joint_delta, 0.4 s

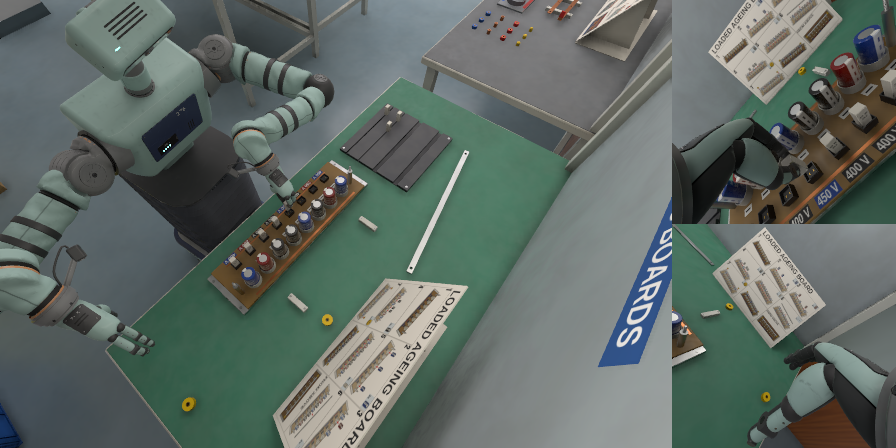R joints 36 86 20 109 119 -115 64, 501 -422 231, 0 0 -100, 100 0 0, 81, tips 13 -10 103, 18 89 104, 3 90 105. L joints 89 40 -59 120 91 -125 126, 504 15 81, 0 0 -100, -99 11 0, 2, tips 13 -29 104, 14 -48 105, 6 -38 53. Torso joints 121. Base. Camera 892 -281 832, -28 37 -89, 84 55 -3

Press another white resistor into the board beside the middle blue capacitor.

Rt500500500i500500500m500500500 L478494488505457508504498t503489497i502511496m500500500 B500500500
